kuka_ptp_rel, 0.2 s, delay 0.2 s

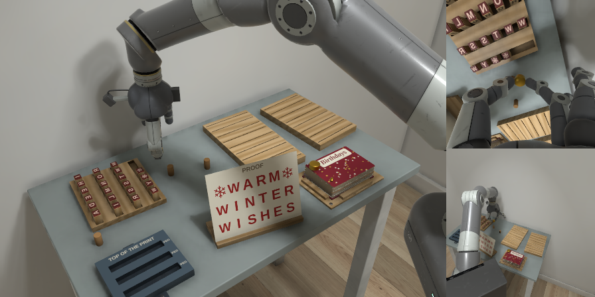R joints 24 51 -13 67 -10 73 24, 654 -364 80, 1 -2 -100, 16 -99 2, 21, tips 0 -25 175, 30 106 171, 0 20 177, -30 105 171. Torso joints 698. Base. Camera 445 464 692, 5 -80 -60, -100 -4 -2

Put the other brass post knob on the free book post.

PTP_REL {A1 1.60, A2 -7.13, A3 1.87, A4 9.90, A5 -1.14, A6 -3.83, A7 -5.51}
GRIP(6.5)
